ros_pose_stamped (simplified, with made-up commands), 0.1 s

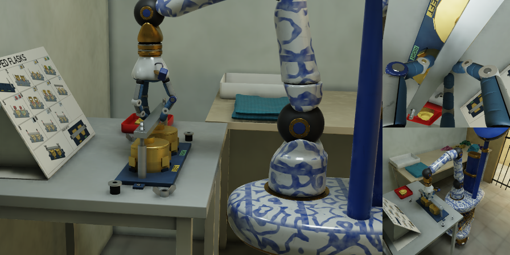R 428 -16 126, -1 0 -100, 100 -4 -1, 26, tips 0 -28 147, 12 12 143, -12 12 143. Base. Camera 222 1305 420, 8 -97 -24, -100 -8 2
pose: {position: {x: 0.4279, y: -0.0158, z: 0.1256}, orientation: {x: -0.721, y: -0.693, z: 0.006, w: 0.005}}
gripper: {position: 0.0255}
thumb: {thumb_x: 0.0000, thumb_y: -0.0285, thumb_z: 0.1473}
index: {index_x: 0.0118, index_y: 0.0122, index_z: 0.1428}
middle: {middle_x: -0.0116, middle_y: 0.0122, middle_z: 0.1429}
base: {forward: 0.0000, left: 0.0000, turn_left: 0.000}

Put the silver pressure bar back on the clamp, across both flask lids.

pose: {position: {x: 0.4284, y: -0.0149, z: 0.1207}, orientation: {x: -0.719, y: -0.695, z: 0.014, w: 0.019}}
gripper: {position: 0.0108}
thumb: {thumb_x: 0.0000, thumb_y: -0.0130, thumb_z: 0.1414}
index: {index_x: 0.0077, index_y: 0.0045, index_z: 0.1394}
middle: {middle_x: -0.0076, middle_y: 0.0046, middle_z: 0.1395}
base: {forward: 0.0001, left: 0.0000, turn_left: 0.000}
